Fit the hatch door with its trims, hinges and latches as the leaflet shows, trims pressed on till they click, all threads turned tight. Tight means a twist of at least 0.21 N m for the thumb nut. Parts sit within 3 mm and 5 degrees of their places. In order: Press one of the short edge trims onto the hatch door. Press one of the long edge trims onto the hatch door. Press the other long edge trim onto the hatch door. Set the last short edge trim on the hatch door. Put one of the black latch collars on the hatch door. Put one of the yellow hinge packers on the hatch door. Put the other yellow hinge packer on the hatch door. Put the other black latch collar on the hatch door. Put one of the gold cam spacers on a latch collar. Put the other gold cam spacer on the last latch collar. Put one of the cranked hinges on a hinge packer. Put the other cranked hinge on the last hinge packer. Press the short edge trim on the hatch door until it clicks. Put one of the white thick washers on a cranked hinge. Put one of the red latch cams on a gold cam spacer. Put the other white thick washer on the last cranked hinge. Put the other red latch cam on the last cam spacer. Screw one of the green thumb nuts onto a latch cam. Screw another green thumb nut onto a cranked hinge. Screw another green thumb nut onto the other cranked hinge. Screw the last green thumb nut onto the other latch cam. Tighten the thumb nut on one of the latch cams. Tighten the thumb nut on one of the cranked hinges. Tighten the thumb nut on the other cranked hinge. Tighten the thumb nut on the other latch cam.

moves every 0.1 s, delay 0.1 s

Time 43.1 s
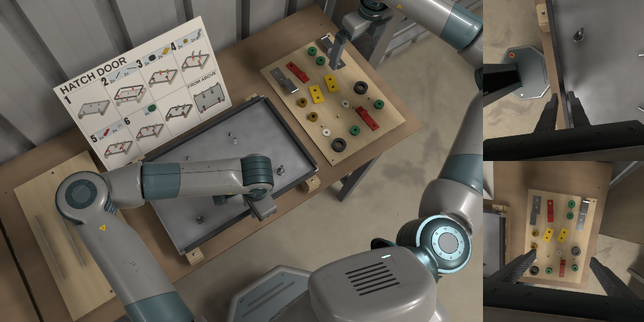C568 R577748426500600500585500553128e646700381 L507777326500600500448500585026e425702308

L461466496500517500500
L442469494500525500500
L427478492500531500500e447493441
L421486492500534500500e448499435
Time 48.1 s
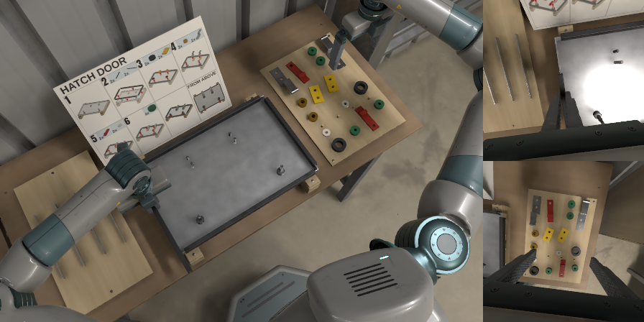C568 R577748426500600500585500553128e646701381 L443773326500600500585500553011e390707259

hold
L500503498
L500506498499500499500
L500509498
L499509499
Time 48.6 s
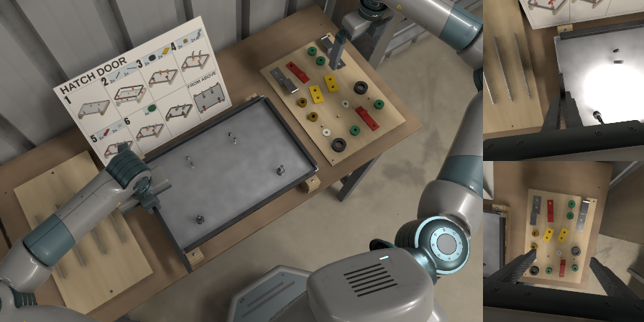C568 R577748426500600500585500553128e646701381 L443774326500600500585500553011e390707259

L499508499
L500509499
L500510499501500501500
L500511499
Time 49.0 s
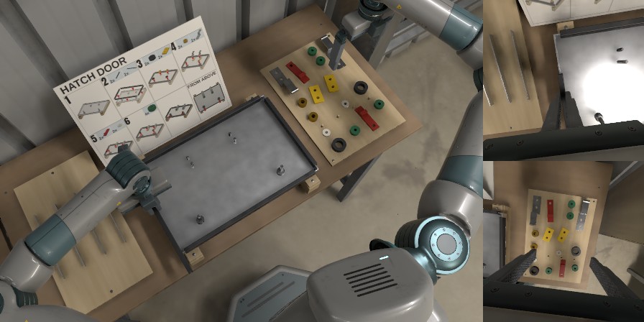C568 R577748426500600500585500553128e646701381 L443777326501600499585500553011e390709259

L500514499
L500517499
L500518499
hold
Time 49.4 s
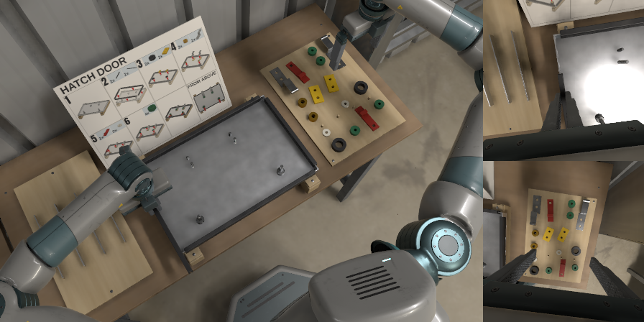C568 R577747426500600500585500553128e646701381 L443777326500600500585500553011e390710259

hold
L500510499
L500505499
L500501499
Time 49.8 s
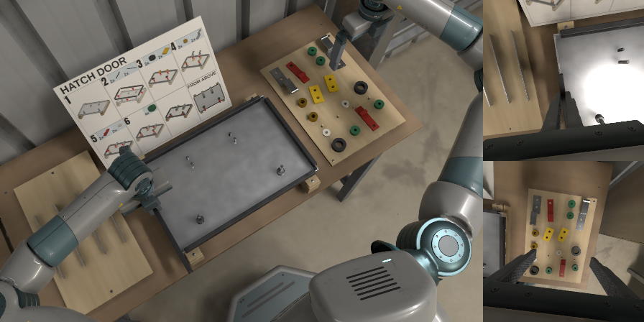C568 R577748426500600500585500553128e645701381 L443777326500600499584500554011e390710260

L500498499
hold
hold
hold
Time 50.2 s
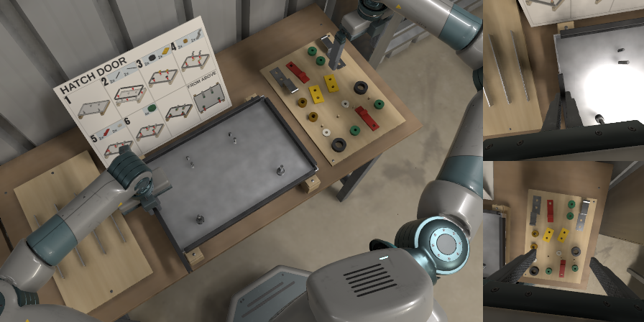C568 R577748427500600500585500553128e646701381 L443777326500600499584500554011e390710259

L501498498501500500515
hold
hold
hold
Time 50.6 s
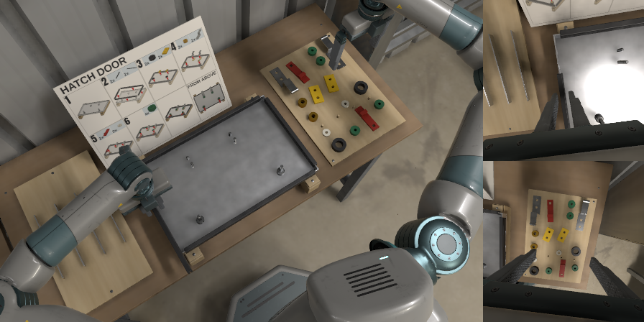C568 R577747426500600500585500553128e646701381 L443777326500600500584500554026e390710259

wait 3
R499505485500500500491 L490491493
R497511471501500500465 L479482486
R496520454 L464474476
R495525443500500500473 L453472468e488487449
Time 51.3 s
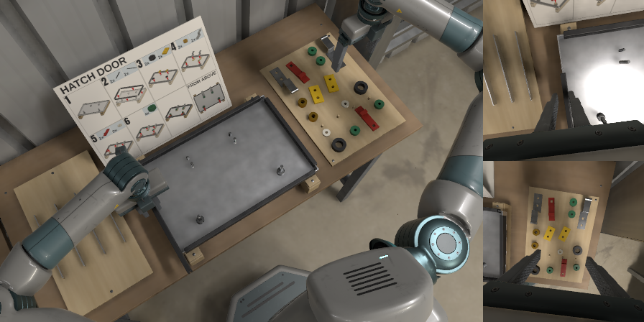C568 R577750423500600500585500553093e648702380 L440774324500600500584500554026e389708256

R495531436 L445473462e489487441
R495535434499500500492 L442475461
R495538436 L444480463
R495541439 L449484466
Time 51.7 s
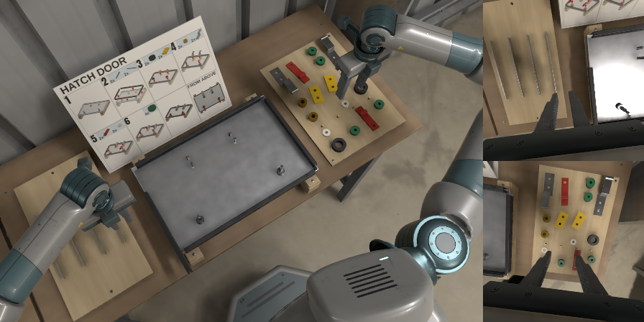C568 R575761400501600501585499553058e656707375 L420764311501600500584499554026e385704231

R495542446 L458491472
R497543455 L468498478
R498539468e500510500 L481501487
R499534480 L491501494500500501500
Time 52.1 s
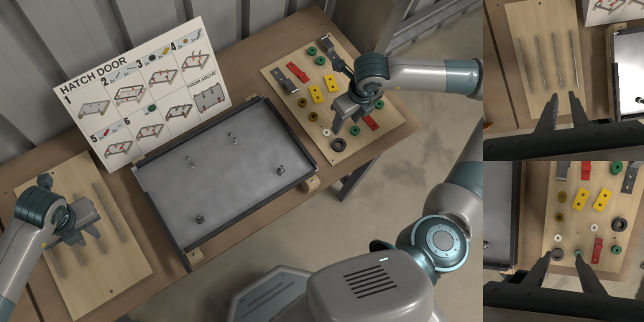C568 R573776382501600501585499553058e657711374 L406762302501600500584499554026e384705220

R500522490
hold
hold
hold
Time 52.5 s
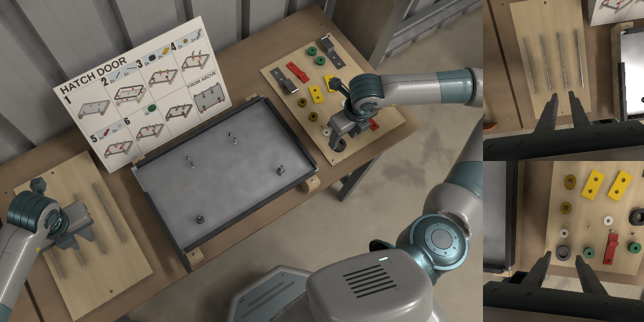C568 R573783379500600500585500553058e657713374 L404762302500600500585500553026e385705219

L501499499
hold
hold
hold
R501500500
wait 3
R500507499
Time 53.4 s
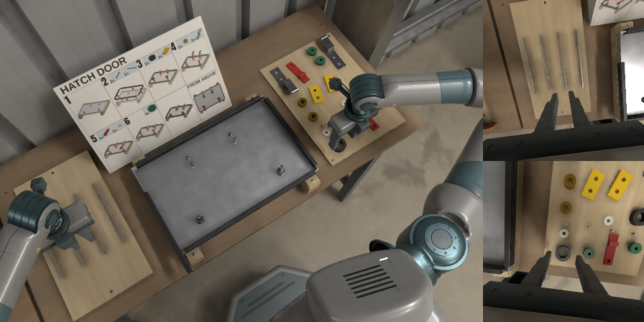C568 R573784379500600500585500553058e657713374 L404762301500600500585500553026e385705219

R499515499
R499519499
R500518500
R500514499501500501500
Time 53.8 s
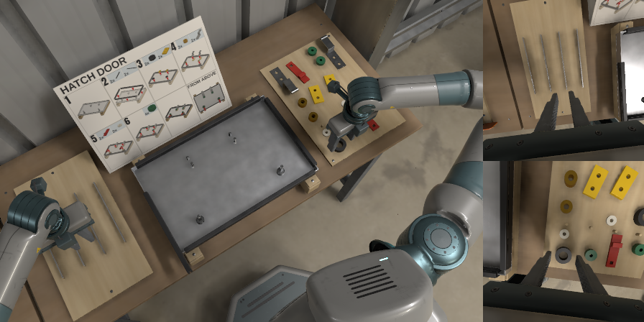C568 R572788379500600500585500553058e657714374 L404762301500600500584500553026e385705219

R500510499
R500506499
hold
hold
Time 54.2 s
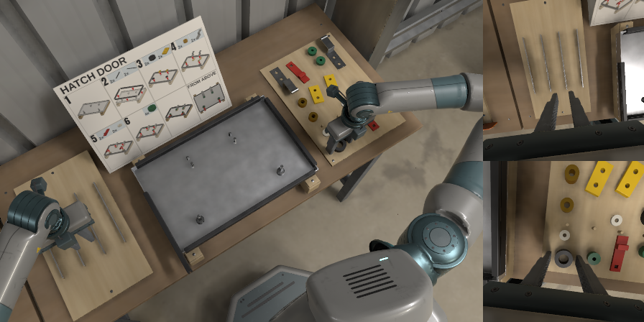C568 R572792379500600500585500553058e657716374 L404762301500600500585500553026e385705219

R501499499500499500460
R501499499500500500460
R501499499500500500460
R500499499500500500490
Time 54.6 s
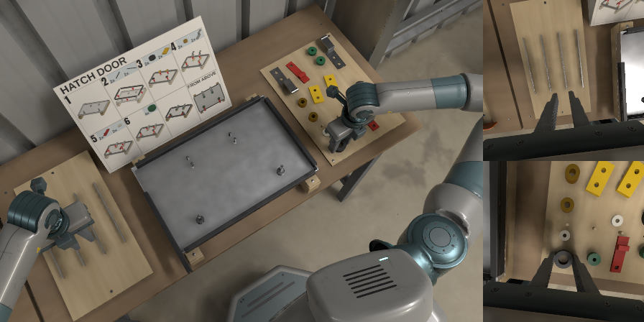C568 R572792379500600500585500553041e657716374 L404762301500600500584500553026e385705219

R500499499500500500490
R500499499500500500490
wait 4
R496485497
R488469493
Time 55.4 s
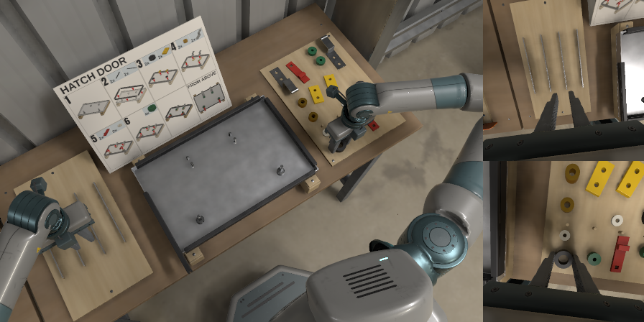C568 R572792379500600500585500553041e657716374 L404762301500600500584500553026e385705219

R474455485
R461451477e456482528
R449452471e440479534 Le500499502
R443457467e430479535
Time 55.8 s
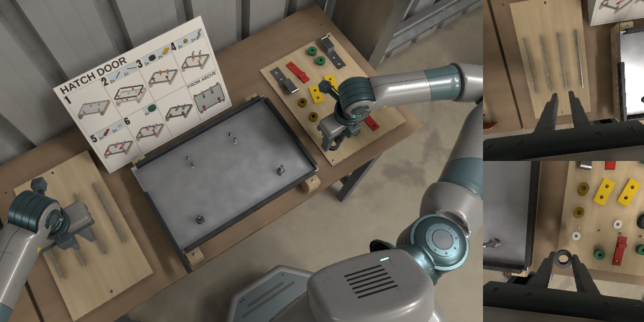C568 R560776372500600501585500553041e644710382 L404762301500600500584500554026e385705219

R439464464e420480532
R437471463e417482528 Le500500500
R441483465e420486521
R448494470
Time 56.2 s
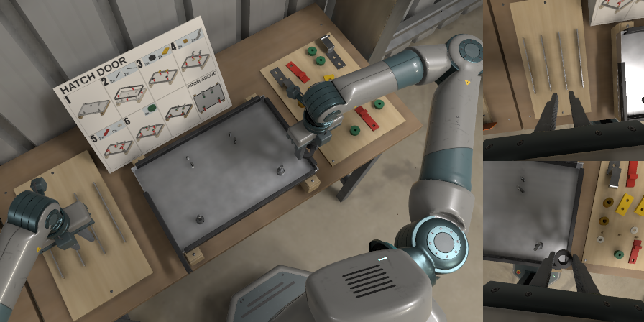C568 R539765360500600501585499553041e616703392 L404762302500600500584500553026e385704219

R463508477
R478516486
R490514493
hold
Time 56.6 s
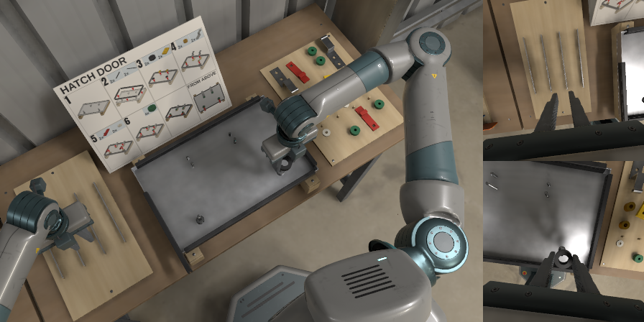C568 R528769354500600500585500553041e602705395 L404762301500600500585500553026e385704219

R500502499
hold
hold
R501500500
R501502501
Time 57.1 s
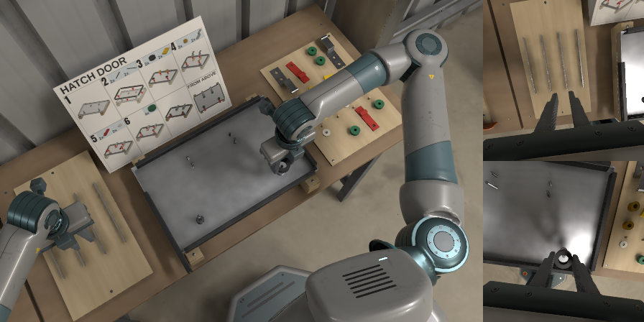C568 R528770354500600500585500553041e602706395 L404762301500600500584500553026e385704219

R501508500
R501515500
R501520499
R501522500
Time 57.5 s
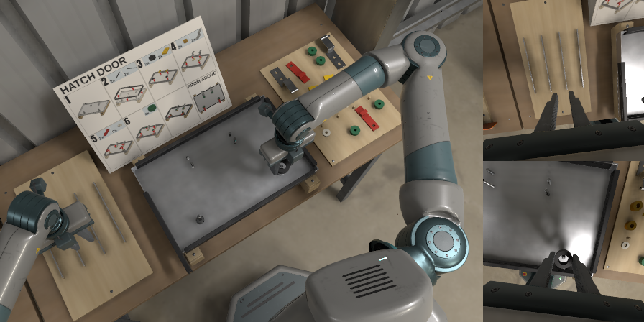C568 R528774354500600500585500553041e602709395 L404762301500600500584500553026e385704219

R501522499
R501521499
R501516499
R501510500
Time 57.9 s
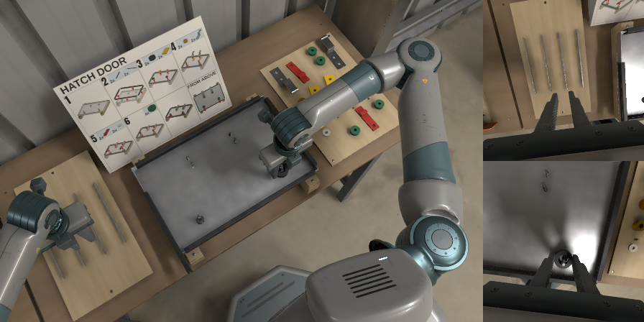C568 R528781354500600500585500553041e602713395 L404762301500600500584500553026e385704219

R501504500
hold
hold
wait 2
R501500499500500500512
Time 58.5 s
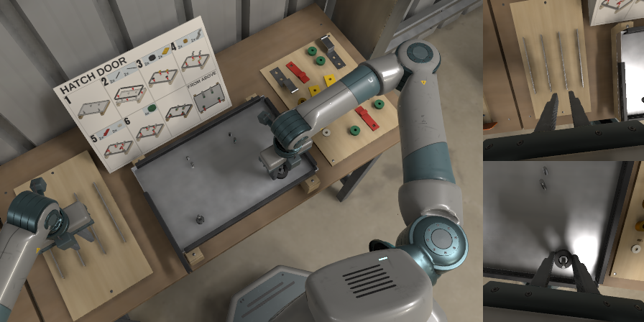C568 R528783354500600500585500553041e602715395 L404762301500600500584500553026e385704219

hold
hold
hold
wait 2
R502483501e501486500 Le500500502
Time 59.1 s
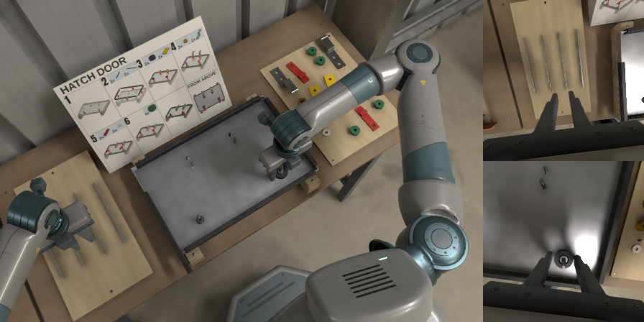C568 R528783354500600500585500553053e602715395 L404762301500600500584500553026e385704219

R503466505
R507448515500501500500
R513443527500503500497
R522451543500506500500
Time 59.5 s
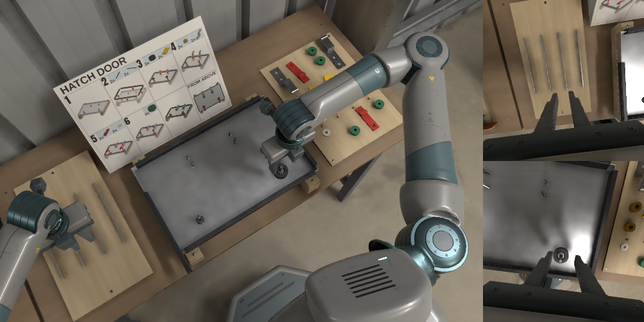C568 R529769359500600500585500552050e607705394 L404762301500600500585500553026e385704219

R528466557500507500500
R532486566500508500500e548498489
R533501570500508500495e545506489
R533514570500509500500e538510489
